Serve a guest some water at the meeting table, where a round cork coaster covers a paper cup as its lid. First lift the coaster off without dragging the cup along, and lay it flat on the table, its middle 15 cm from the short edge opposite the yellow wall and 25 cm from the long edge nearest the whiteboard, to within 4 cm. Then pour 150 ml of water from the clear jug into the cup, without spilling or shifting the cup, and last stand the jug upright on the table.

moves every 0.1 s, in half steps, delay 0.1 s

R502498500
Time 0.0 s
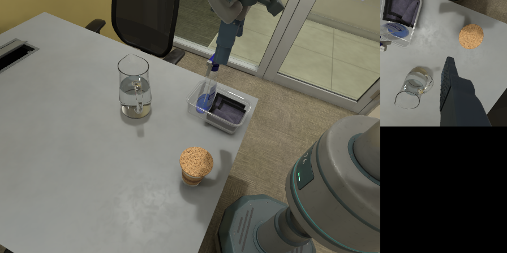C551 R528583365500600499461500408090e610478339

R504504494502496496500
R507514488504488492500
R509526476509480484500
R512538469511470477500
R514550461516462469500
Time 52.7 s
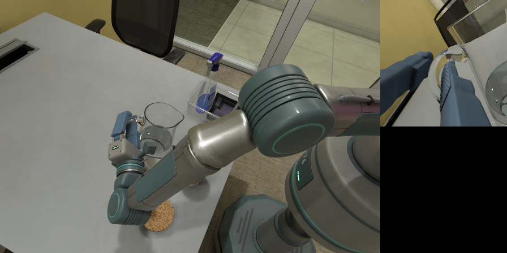C551 R473635360486500599554584508017e542562308

R480514499501498484500
R486512499501498486500
R496508502
R502506502498500496524
hold
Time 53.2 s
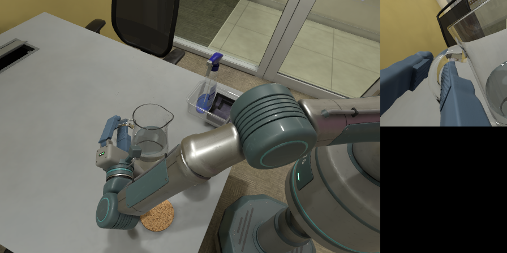C551 R469638359486499599563577510016e541568308

R506504504
R506502504498498498500
hold
hold
hold
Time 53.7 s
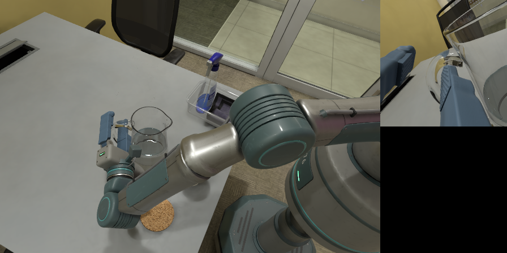C551 R469639360485499599564576510041e541568309

hold
R508500494
R513502487498500500503
R513504477
R511502473500500500514
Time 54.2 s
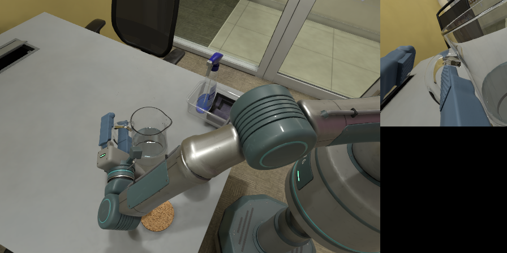C551 R470639358485500599564576509042e542568307

R510500464
R510498456500500500516
R511498445
R513498439500500500515
R513498439
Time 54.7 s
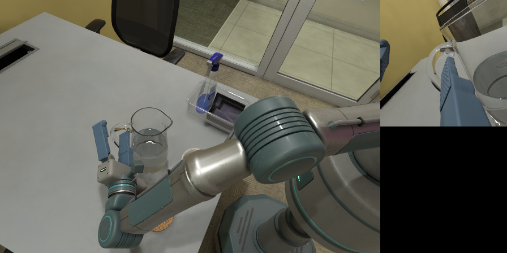C551 R472640347485500599564576510075e544570300

R513496447500500500507
R510496458
R508498468
R505498484
hold
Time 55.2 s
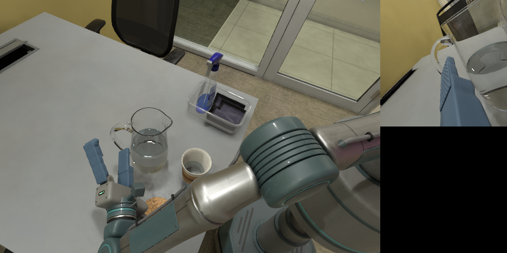C551 R474640335485500599564576510090e545571294

hold
hold
hold
hold
hold
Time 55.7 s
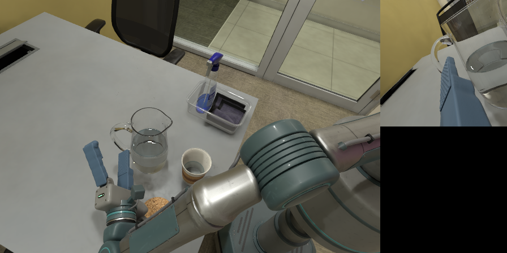C551 R474640335485500599564576510090e545571294

hold
hold
hold
hold
hold
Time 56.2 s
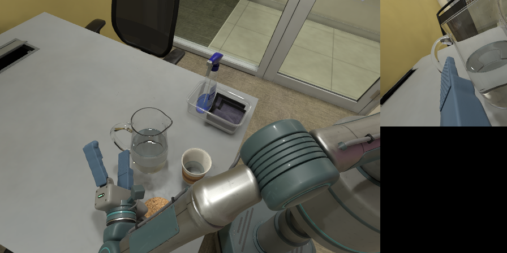C551 R474640335485500599564576510090e545571294

hold
hold
hold
hold
hold
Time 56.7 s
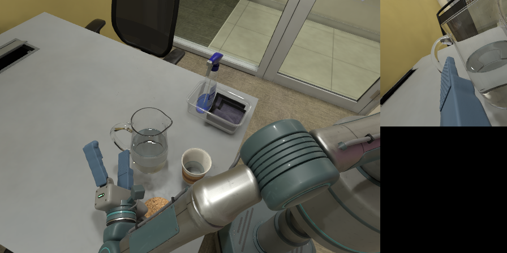C551 R474640335485500599564576510090e545571294

done
